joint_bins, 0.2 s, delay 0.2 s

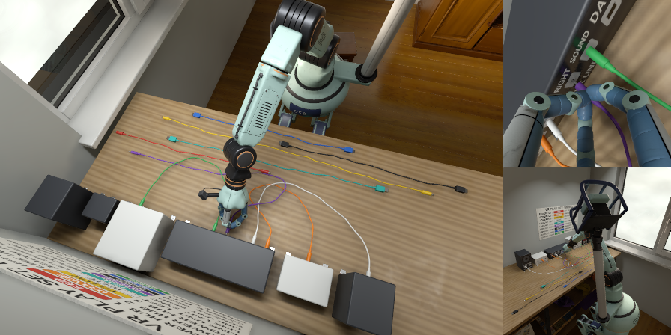R joints 13 25 92 41 15 132, 665 -117 829, 63 0 -77, -77 1 -63, 0, tips 0 -4 140, 9 2 144, -9 2 144. Torso joints 97. Base. Camera 795 49 1649, -38 -18 -91, -31 95 -6

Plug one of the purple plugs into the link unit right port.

127 129 126 125 128 131 43 128 128 128 128 128 128 128 128 128 128 128 128 128
